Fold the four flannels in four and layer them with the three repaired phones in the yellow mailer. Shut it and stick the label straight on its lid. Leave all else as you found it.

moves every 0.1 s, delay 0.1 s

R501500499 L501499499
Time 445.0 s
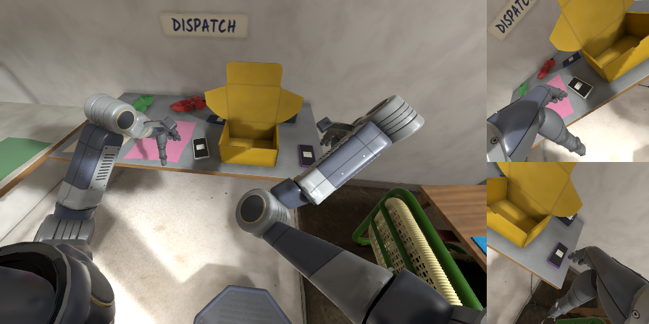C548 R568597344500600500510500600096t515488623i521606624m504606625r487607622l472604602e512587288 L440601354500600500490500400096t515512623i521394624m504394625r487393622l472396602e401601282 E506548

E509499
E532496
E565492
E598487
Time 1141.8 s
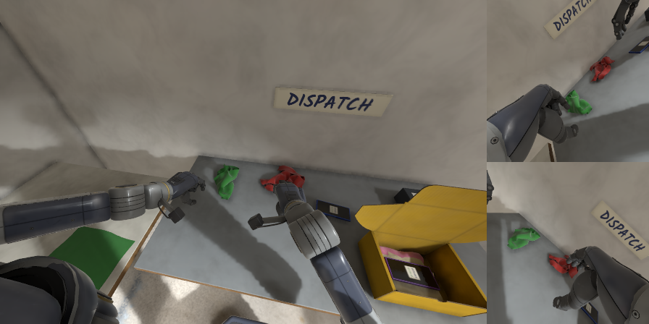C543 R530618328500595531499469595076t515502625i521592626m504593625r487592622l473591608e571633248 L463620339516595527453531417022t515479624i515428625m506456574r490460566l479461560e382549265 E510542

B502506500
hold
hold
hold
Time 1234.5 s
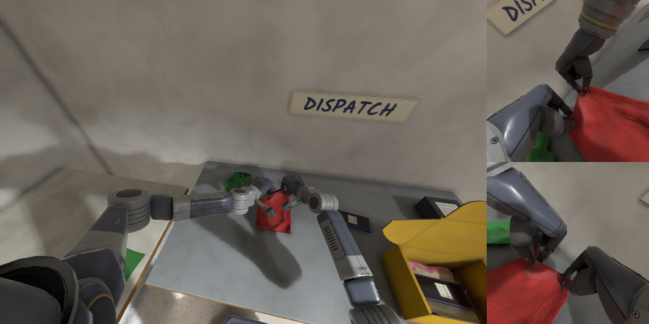C543 R545654371487592537470461587000t515538625i516553626m506545562r490543556l478542551e574629255 L527655368521592534446540426000t517466624i517449625m507455563r490458556l478458551e429597308 E510542

R502497506e505496505 L500496505502500500500
R502498505502501500500e505496505 L500497504502500500500
R502499504500501500500 L500499503500500500500
R502502504498500500500 L499502502497500500500
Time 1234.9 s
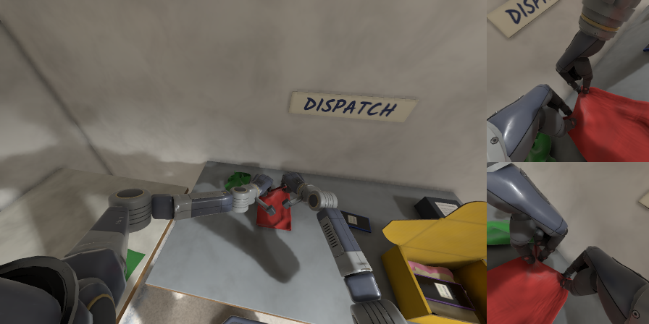C543 R546653374488591540470459586000t515538625i516553626m506545562r490543556l478542551e575628256 L527654370522591536446542427000t517466624i517449625m507455563r490458556l478458551e430597308 E510542

R502505503496500501500 L499505503496500501500
R501508502496500501500 L499507503496500501500
R502509502496500501500 L499508502496500501500
R501508502495500501500 L499508501495500501500
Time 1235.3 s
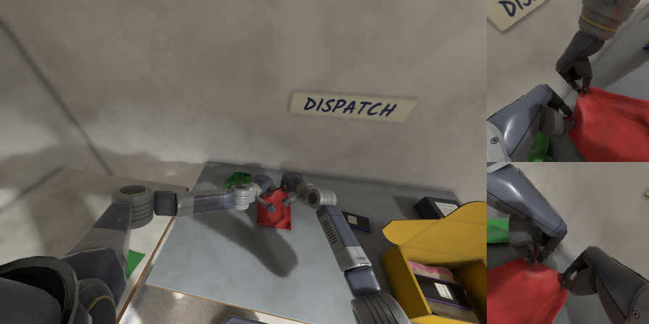C543 R546656375487593534471463588000t515538625i516553626m506545562r490543556l478542551e576627260 L528657371521593530446537425000t517465624i517449625m507455563r490458556l478458551e432594311 E510542

R501507501494500501500 L499507500494500501500
R501507499493500501500 L498506499493500501500
R501506498493501501500 L498506498492500501500
R500506497493501501500 L498507496492500502500
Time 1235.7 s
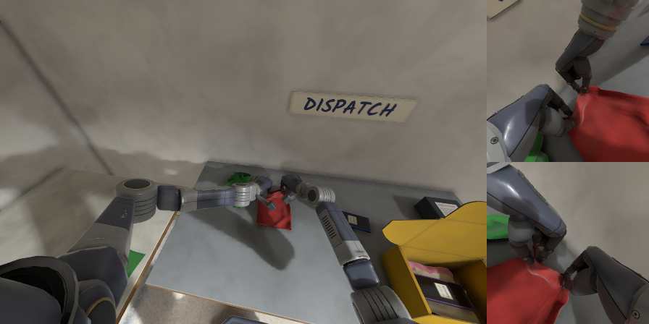C543 R546660375485596525471472591000t515538625i516553626m506545562r490543556l478542551e577625263 L527661371520596521445529421000t517465624i517449625m507455563r490458556l478458551e434589314 E510542

R500505496492500501500 L498506495492500502500e510480510
R501505495492500502500 L498505495492500501500e510480509
R500505496492500502500 L498505495492500501500e510479508
R500505496492500501500 L498505495492500502500
